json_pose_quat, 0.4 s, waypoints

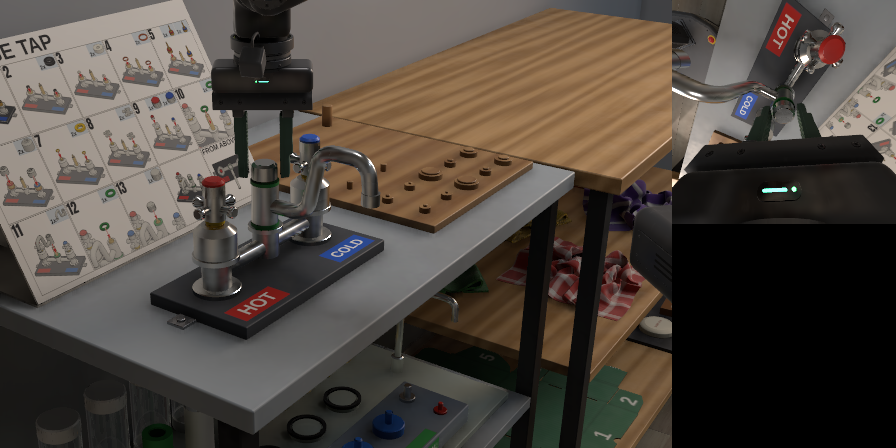R 168 608 139, 0 0 -100, 17 98 0, 36. Base. Camera -925 768 546, 89 -20 -40, -21 -98 1
{"arm": {"position": [0.168, 0.608, 0.139], "rotation": [0.002, -0.088, -0.996, 0.001], "gripper": 0.036}, "base": [0.000, 0.000, 0.000]}

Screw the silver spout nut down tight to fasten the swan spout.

{"arm": {"position": [0.168, 0.608, 0.140], "rotation": [-0.002, 0.180, -0.984, -0.001], "gripper": 0.000}}
